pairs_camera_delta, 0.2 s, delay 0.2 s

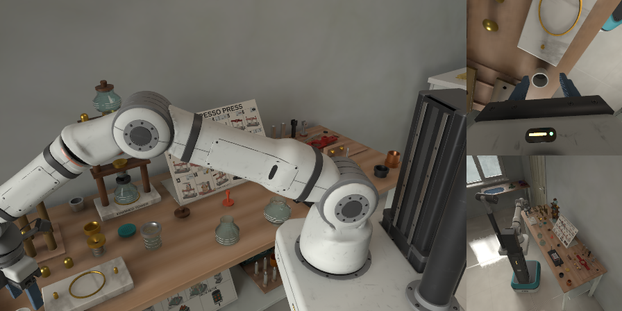R -465 318 768, 3 88 48, 90 18 -39, 62. Base. Camera 717, -2 -88 -47

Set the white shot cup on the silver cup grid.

position x=-21 y=+19 z=-6 rotation rx=+0.0 ry=+1.3 rz=+0.7 | base forward=+0 left=+0 turn_left=+0.0
